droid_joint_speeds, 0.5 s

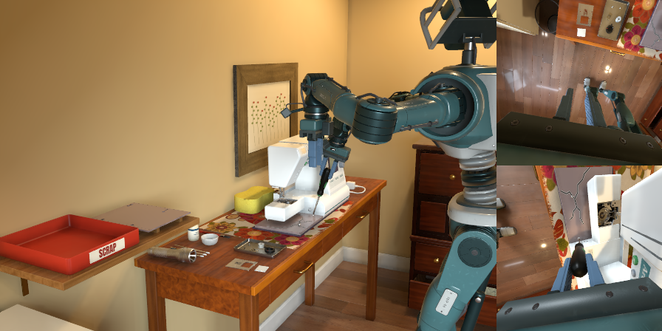R joints 77 36 -92 100 -119 77 153, 510 -138 951, 30 -3 -95, 95 9 30, 25. L joints 81 77 -69 123 95 -102 46, 357 328 1098, 0 0 -100, -1 -100 0, 23. Torso joints 475. Base. Camera -177 1588 1382, 50 -84 -21, -86 -51 -2

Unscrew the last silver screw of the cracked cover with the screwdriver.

[0.05, -0.01, -0.09, -0.01, 0.02, -0.06, -0.55, 1.00, 0.00, 0.00, 0.00, 0.00, 0.00, 0.00, 0.00, 0.79, -0.001, 0.000, 0.000, 0.000]
